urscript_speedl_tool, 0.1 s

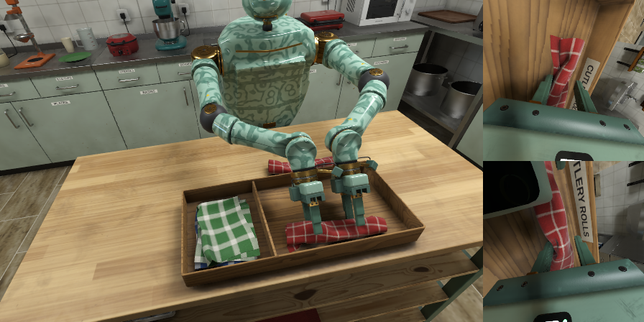R 157 568 406, 13 76 -63, 11 -65 -75, 42. L 271 569 429, 11 77 -63, 12 -64 -76, 42. Base. Camera 606, -4 63 77, 100 6 0

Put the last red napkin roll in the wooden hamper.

speedl(in_tool([-0.003, 0.004, -0.006, 0.00, 0.00, 0.00]), a=5) # right
rq_move(157) # right
speedl(in_tool([0.000, 0.005, -0.004, 0.00, 0.00, 0.00]), a=5) # left
rq_move(157) # left
set_base([0.000, 0.000, 0.00])
